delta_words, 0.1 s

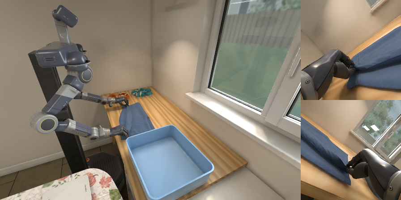R -182 708 803, 56 79 25, 72 -61 33, 0, tips 17 38 124, 23 52 126, 3 47 125, -12 47 122, -28 49 109. L -241 708 1245, 56 79 26, -72 62 -32, 1, tips 16 -38 124, 22 -54 126, 4 -53 126, -13 -47 122, -28 -49 109. Base. Camera 1542, 0 46 89, 100 0 0

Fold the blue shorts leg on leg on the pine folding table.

R left 1 up 1t501528487i497480491m502495497r500501500l500501500 L left 1 close 1t503472487i497518492m501509495r500500500l501500500
